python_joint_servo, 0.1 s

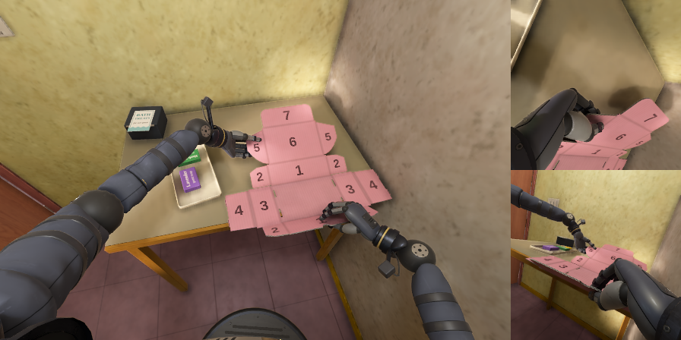R joints -16 22 4 102 98 -48 -59, 429 -180 826, 25 65 -72, 74 36 57, 0, tips 15 40 124, 20 53 125, 5 54 125, -12 53 122, -28 50 108. L joints 47 20 -52 61 75 -46 102, 684 34 877, 21 -96 -19, -41 -26 87, 0, tips 15 -38 124, 21 -51 125, 4 -52 125, -13 -52 123, -28 -53 109. Torso joints 738. Base. Head 3 52. Camera 124 5 1442, 61 4 -79, 6 -100 0
right.servo_j([-0.280, 0.391, 0.062, 1.775, 1.711, -0.833, -1.038])
right.gripper.move(0.000)
right.move_thumb(0.015, 0.040, 0.124)
right.move_index(0.020, 0.053, 0.125)
right.move_middle(0.005, 0.054, 0.125)
right.move_ring(-0.012, 0.053, 0.122)
right.move_little(-0.028, 0.050, 0.108)
left.servo_j([0.827, 0.356, -0.902, 1.063, 1.307, -0.800, 1.784])
left.gripper.move(0.000)
left.move_thumb(0.015, -0.038, 0.124)
left.move_index(0.021, -0.051, 0.125)
left.move_middle(0.004, -0.052, 0.125)
left.move_ring(-0.013, -0.052, 0.123)
left.move_little(-0.028, -0.053, 0.109)
torso.move(0.738)
base.move(0.000, 0.000, 0.000)
head.move(0.061, 0.916)

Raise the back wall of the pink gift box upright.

right.servo_j([-0.277, 0.401, 0.052, 1.777, 1.692, -0.828, -1.009])
right.move_thumb(0.019, 0.072, 0.107)
right.move_index(0.020, 0.035, 0.116)
right.move_middle(0.005, 0.044, 0.120)
right.move_ring(-0.012, 0.050, 0.121)
right.move_little(-0.026, 0.049, 0.108)
left.servo_j([0.822, 0.366, -0.905, 1.090, 1.288, -0.790, 1.800])
left.move_thumb(0.020, -0.071, 0.107)
left.move_index(0.020, -0.035, 0.117)
left.move_middle(0.005, -0.045, 0.120)
left.move_ring(-0.012, -0.046, 0.119)
left.move_little(-0.027, -0.051, 0.109)
